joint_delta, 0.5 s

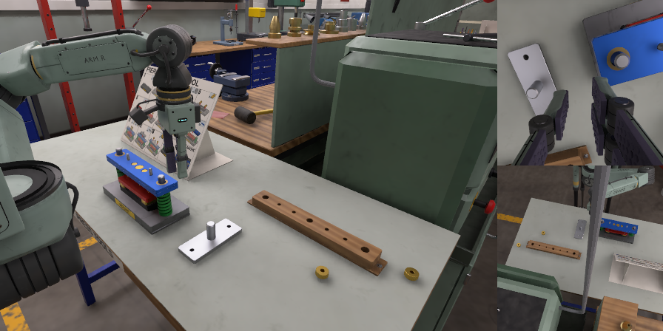R joints -86 112 59 126 -126 -100 -32, 530 80 164, -1 2 -100, 30 95 1, 22. Torso joints 610. Base. Camera 198 -429 485, 65 60 -47, 68 -73 2

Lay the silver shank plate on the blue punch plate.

R642468555550552550166500 B500500500
